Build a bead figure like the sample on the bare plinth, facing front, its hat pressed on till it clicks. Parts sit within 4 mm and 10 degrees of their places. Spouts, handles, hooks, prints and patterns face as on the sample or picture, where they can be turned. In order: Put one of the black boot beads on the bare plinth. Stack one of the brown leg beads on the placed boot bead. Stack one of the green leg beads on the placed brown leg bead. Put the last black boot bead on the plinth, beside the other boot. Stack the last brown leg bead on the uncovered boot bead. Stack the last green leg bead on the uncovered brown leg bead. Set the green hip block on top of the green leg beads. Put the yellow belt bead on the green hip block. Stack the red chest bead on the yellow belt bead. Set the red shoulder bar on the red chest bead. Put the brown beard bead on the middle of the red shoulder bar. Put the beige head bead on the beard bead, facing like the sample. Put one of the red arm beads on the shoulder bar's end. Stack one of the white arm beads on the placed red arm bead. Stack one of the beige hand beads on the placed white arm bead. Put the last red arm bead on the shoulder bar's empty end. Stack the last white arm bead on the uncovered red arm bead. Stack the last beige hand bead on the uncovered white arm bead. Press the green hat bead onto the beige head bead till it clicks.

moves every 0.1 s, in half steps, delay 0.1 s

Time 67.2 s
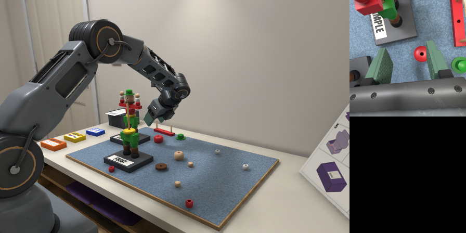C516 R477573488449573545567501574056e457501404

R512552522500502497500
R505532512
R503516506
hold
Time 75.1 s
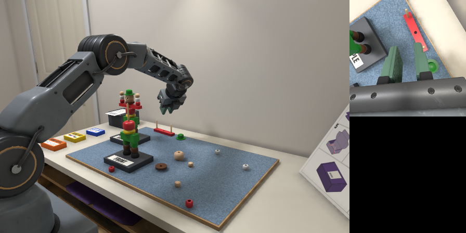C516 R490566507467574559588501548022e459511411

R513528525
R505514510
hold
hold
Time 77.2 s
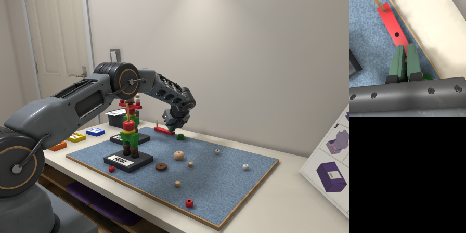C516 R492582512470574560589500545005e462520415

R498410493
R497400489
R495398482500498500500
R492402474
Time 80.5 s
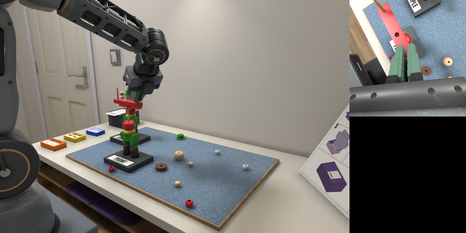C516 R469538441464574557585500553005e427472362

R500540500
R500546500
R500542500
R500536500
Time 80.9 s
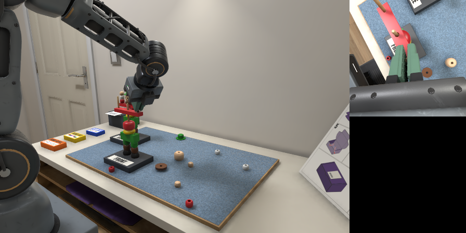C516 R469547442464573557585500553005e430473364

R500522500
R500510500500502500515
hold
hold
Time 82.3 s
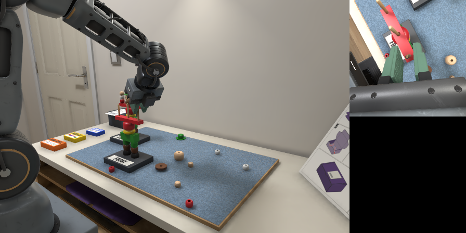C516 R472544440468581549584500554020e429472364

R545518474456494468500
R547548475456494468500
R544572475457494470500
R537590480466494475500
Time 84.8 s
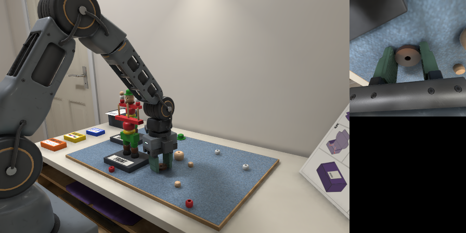C516 R488593431500600500580500560038e448483387

hold
hold
R500482500
R500462500
R500434500
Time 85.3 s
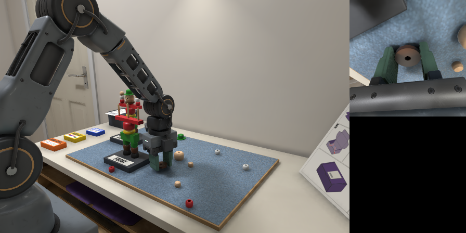C516 R488589431500600500580500560037e446482385

R500412500
R497400500
R496400502
R490402505500502500500
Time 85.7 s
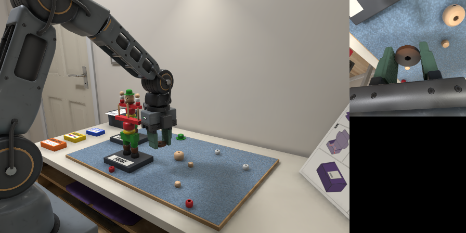C516 R487568431500600500580500560037e438477376

R485404511
R474404517500502500500
R464412522499504501500
R449422530499506501500
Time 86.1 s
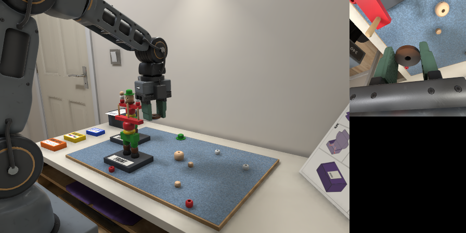C516 R481547434500600500581500558037e431474371

R440438537500508500500
R435466539500508500500
R438490536501506501500
R457506526501504501500
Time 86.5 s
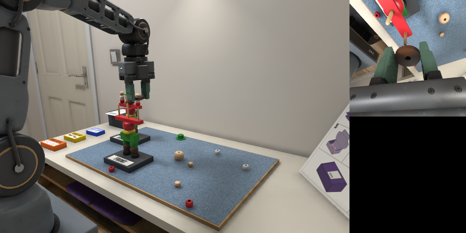C516 R468539442500600500584500554037e427473370

R475512515
hold
hold
R500500500
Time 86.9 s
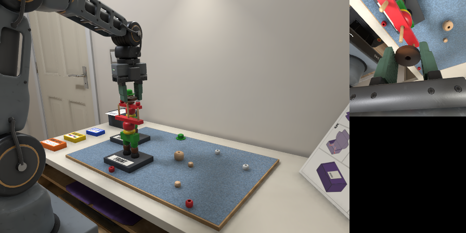C516 R465540444500600500585500553037e427473370

hold
R499502501
R493502505
R483504509
R482504511499500499500
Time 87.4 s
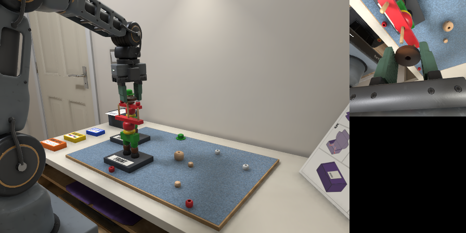C516 R463541445500600500585500553037e427473371

R486506509
R493508505
R497508500
R500510500
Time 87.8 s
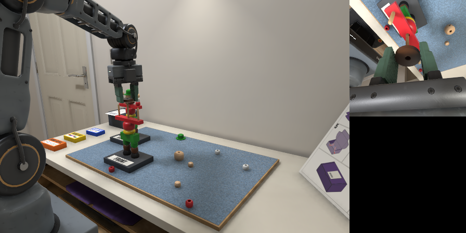C516 R461542447500600499585500553037e427474372

R500514500
R500528500
R500540500
R500546500
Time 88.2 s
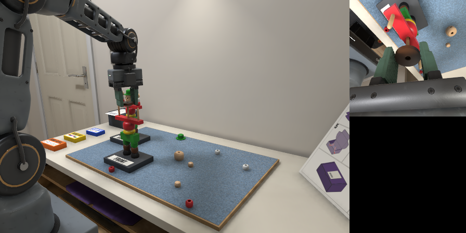C516 R461547447500600499585500553037e427474373

R500542500
R500528500
R500512500500502500510
R500504500500502500508
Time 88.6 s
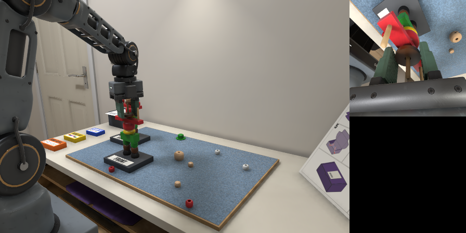C516 R461555447500600499585500553037e428474375

hold
hold
hold
hold
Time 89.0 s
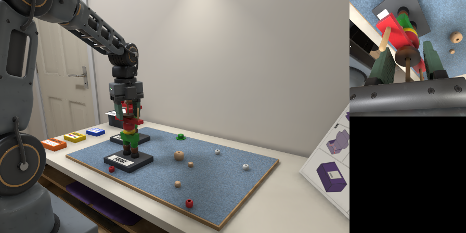C516 R461555447500600499585500552045e428474375

hold
hold
R500482500
R506464500
R521442500
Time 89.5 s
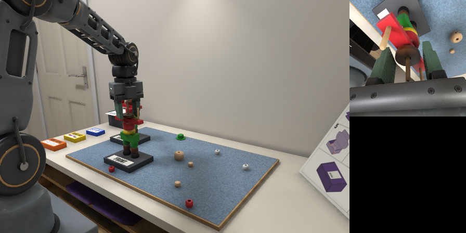C516 R461552447500600499585500552045e428474374

R540430501500500500505
R565446502
R584474503
R591508504
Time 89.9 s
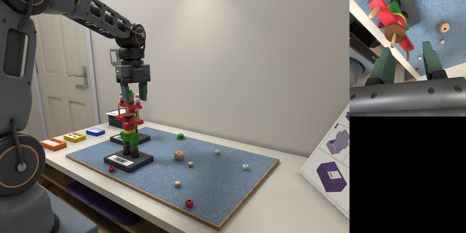C516 R472540447500600500585500552050e432475376

R591534501500498500500
R581556500
R571568502
R558578504
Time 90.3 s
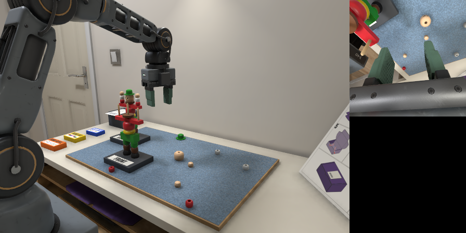C516 R490548447500600499585501553050e442480383

R550586502
R535592500
R524594500
R516588501
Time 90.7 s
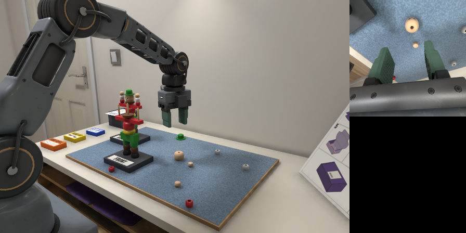C516 R501570448500600500585500553050e450486390

R507576501
R500552500
R499532499
R500514500
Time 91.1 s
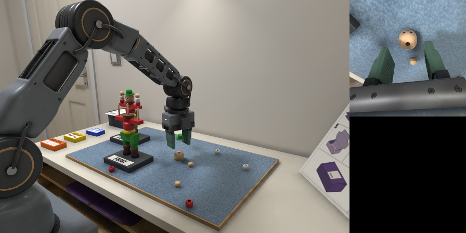C516 R502582448500600500585500553050e453490393

hold
hold
hold
R500514500
R500530500
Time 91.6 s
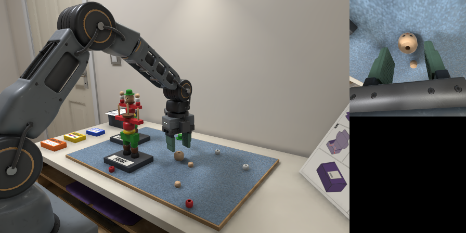C516 R502583448500600500585500553050e454491394

R500536500
R500532500501500501479
R500520500
R500510500
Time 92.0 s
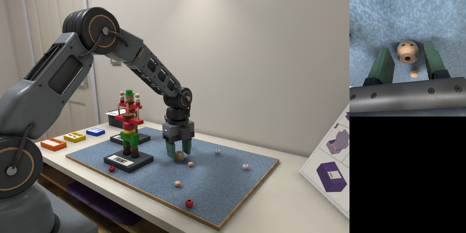C516 R502590448500600500585500553050e456493396

hold
hold
hold
hold
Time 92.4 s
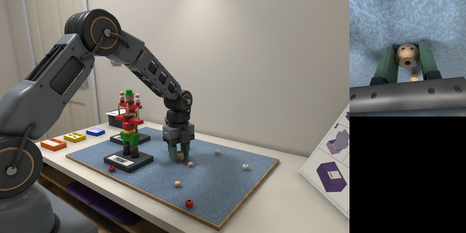C516 R502591448500600500585500553033e456493396

R500500500
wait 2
R500482500
R497460500500496500500
R490432499500484500500
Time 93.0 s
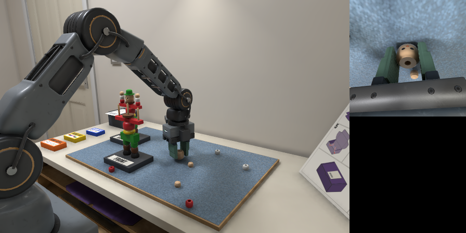C516 R502587448500600500584500554033e455491395

R482410500499472499500
R475406501499460499500
R470414500500450500500
R467428500499444501500
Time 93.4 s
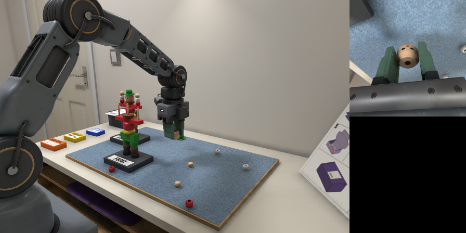C516 R496568448501600500565499576033e447484388

R465438500499442501500
R465448500500444500500
R466454499500444500500
R467458500499444501500
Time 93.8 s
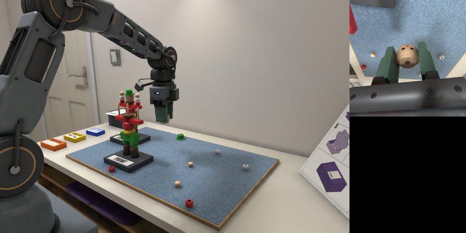C516 R488555448500600500526500597033e440479383

R466464502499444501500
R465466500500444500500
R465466500500444500500
R465470500500444500500
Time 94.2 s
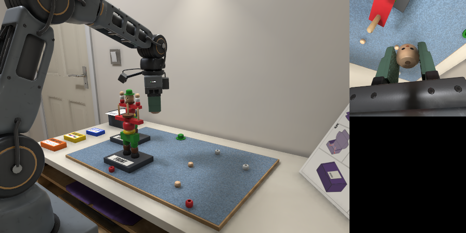C516 R481547448500600500483500599033e435477380

R467474500500444500500
R466474499499442501500
R467476500499444501500
R466480502500444500500
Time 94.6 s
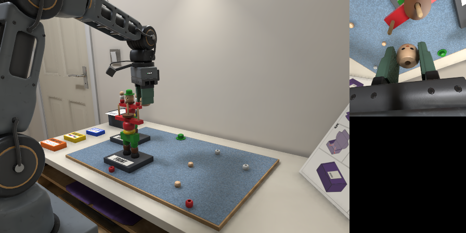C516 R473542448500600500443500582033e432475376

R466482502500444500500
R470486500500450500500
R474490498500458500500
R482496500500470500500
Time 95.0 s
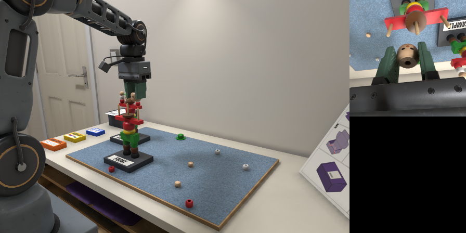C516 R466539448500600500416500555033e429474374

R489500501499482501500
R496502502499492501500
hold
hold
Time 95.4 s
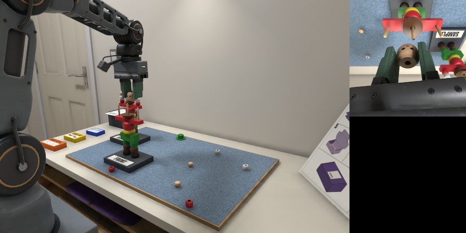C516 R465539448500600499412500547033e428474374

R491502495503500500500
R481502491
R480502490
R486504495
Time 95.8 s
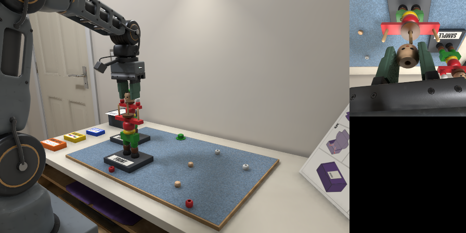C516 R461539447500600501412500547033e427473371

R491506498
R496506499
R499510499
R500514500
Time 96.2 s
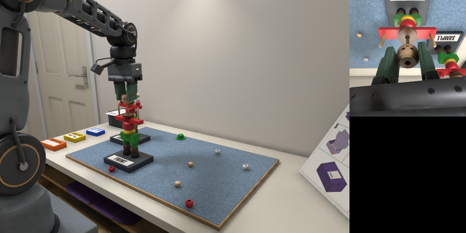C516 R461541446500600501412500547033e426473371

R500520500
R500528500
R500534500
R500532500
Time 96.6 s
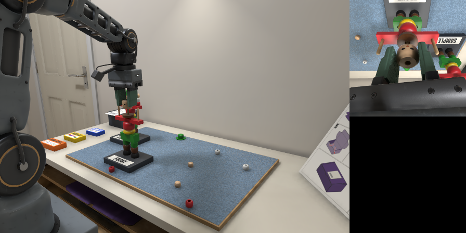C516 R460547446500600500412500547033e427474372

R500520500
R501510499500500500510
R500502500500500500508
R500500500
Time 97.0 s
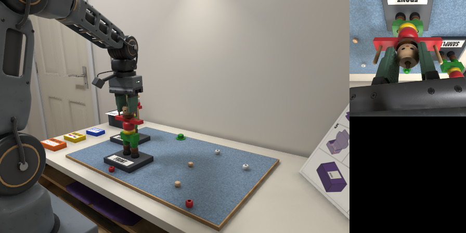C516 R461550446500600500412500547033e427474373

hold
hold
hold
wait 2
R499482499
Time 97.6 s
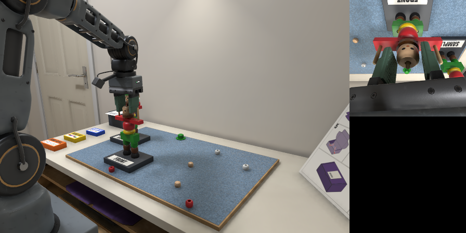C516 R461550446500600500412500547041e427474373

R495466493
R480466468496504502500
R465482444490506505494
R460524434489506506500
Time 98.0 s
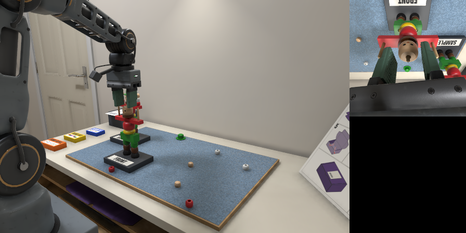C516 R458544442499600498413500549041e424472366

R463566440490508505500
R469592451493506505500
R474598460493504505500
R480602468494504503500
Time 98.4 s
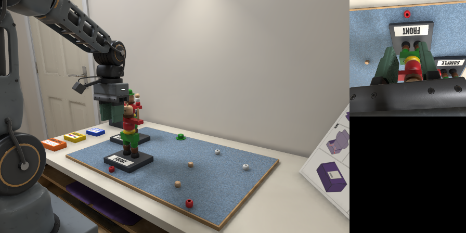C516 R450559429495600492415500553035e423472364

R486602477
R491594483499502501500
R495580490
R498556496
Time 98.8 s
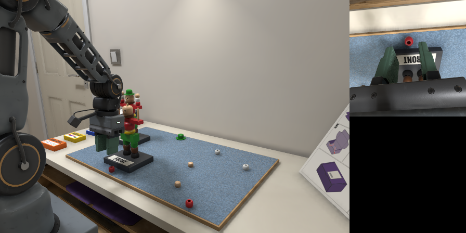C516 R447581425493599490416500555035e427474374

R499534499500500500500
R500516500
hold
hold
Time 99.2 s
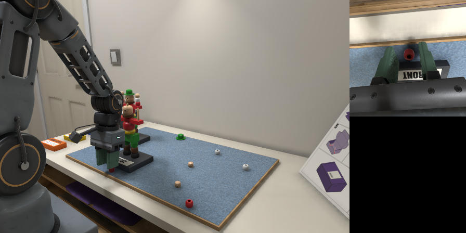C516 R447587425493599490416500555035e429475377

hold
hold
R500508500
R500518500
R500522500
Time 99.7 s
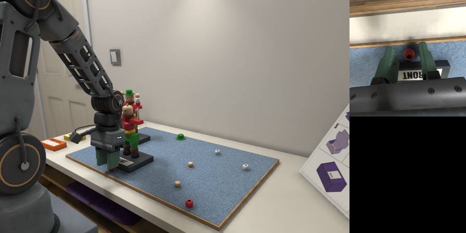C516 R447589425493599490416500555035e429476379

R499520499500500500479
R500514500
R500508500
hold
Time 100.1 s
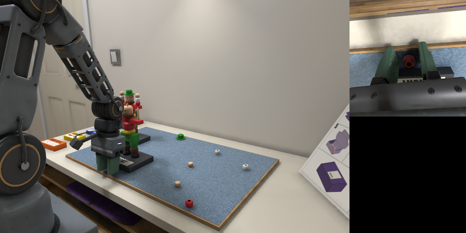C516 R447592425493599490416500555035e430477381

hold
hold
hold
hold
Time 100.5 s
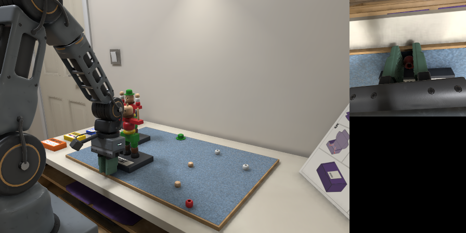C516 R447593425493599490416500555018e430477381

hold
R500482500
R500462500
R501434501500498500500
R504412504499494501500
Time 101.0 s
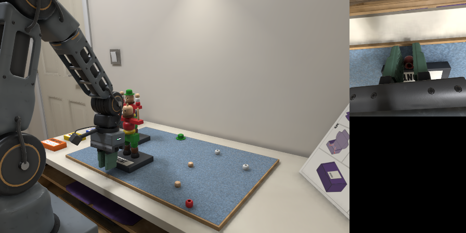C516 R447584425494599490416500554018e428474375

R509402505499490501500
R516402509500486500500
R523402513499478499500
R531404517499472499500
